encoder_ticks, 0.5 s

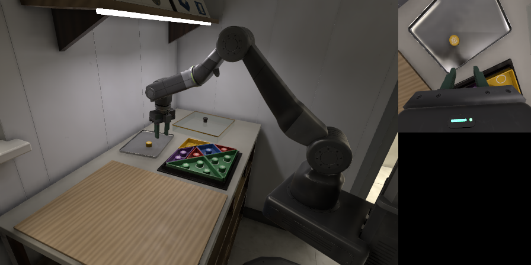R joints -21 56 59 -2 60 21, 698 164 91, 9 0 -100, 0 -100 0, 42. Torso joints 469. Base. Camera -76 727 548, 63 -66 -42, -71 -71 6
1813,2686,2718,2026,2733,2290,42,469,0,0,2048

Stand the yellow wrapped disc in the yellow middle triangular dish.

1822,2858,2409,2048,2920,2271,42,469,0,0,2048
